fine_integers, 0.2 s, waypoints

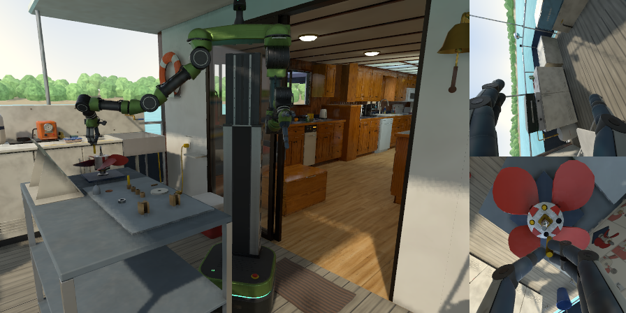R 287 -805 211, -1 -2 -100, 99 16 -1, 2, tips 0 -11 146, 12 8 147, -12 8 147. L 495 312 332, 91 20 -37, -36 -8 -93, 126, tips 0 75 145, 12 -74 147, -12 -74 147. Base. Camera 1697 360 456, -96 -22 -20, -23 97 0
28668,-80461,21091,20248,23884,-362,197,0,-1086,14567,1152,818,14668,-1152,825,14674,49504,31202,33177,-16006,12870,-8728,12610,0,7517,14544,1152,-7403,14656,-1151,-7403,14656,0,0,0

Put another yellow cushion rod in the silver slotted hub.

28129,-80294,20596,20522,23869,-357,0,0,-884,14564,1151,672,14647,-1151,653,14617,49554,31244,33146,-16028,12869,-8732,12610,0,7519,14542,1151,-7410,14652,-1151,-7410,14652,-2,-3,-1
